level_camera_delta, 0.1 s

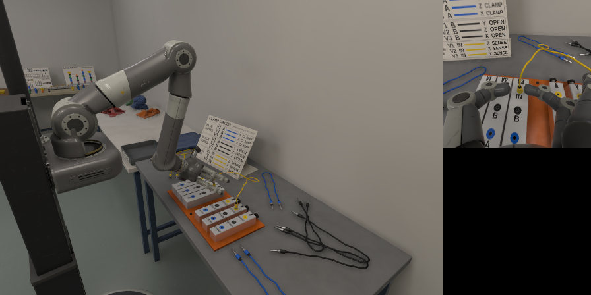R -46 610 1049, 62 54 57, 63 8 -77, 24, tips 0 -25 157, 30 124 157, 0 23 160, -30 125 157. Base. Camera 1619, 1 41 91, 100 -3 0

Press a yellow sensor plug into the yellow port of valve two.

R498482516495497514499t500500500i500500500m500500500r500500500 B500500500
